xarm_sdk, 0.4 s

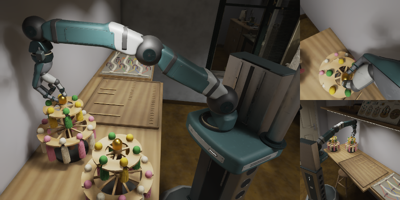R 622 -240 275, -56 22 -80, 74 -29 -60, 11, tips 15 28 124, 16 65 126, 7 44 68. Base. Camera 618 462 658, -40 -76 -51, -90 43 6
arm.set_servo_cartesian([622.2, -240.3, 275.1, -143.0, 0.0, 68.4])
arm.set_gripper_position(98)
arm.move_thumb(15.0, 28.4, 124.4)
arm.move_index(15.7, 65.0, 126.0)
arm.move_middle(6.6, 43.8, 68.4)
base.move(0.0, 0.0, 0.0)

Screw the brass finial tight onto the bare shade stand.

arm.set_servo_cartesian([614.9, -244.5, 272.8, -143.0, 0.0, 14.0])
arm.set_gripper_position(0)
arm.move_thumb(16.2, 35.6, 122.9)
arm.move_index(16.4, 57.0, 124.1)
arm.move_middle(6.6, 43.8, 68.2)
base.move(-0.1, 0.0, 0.0)
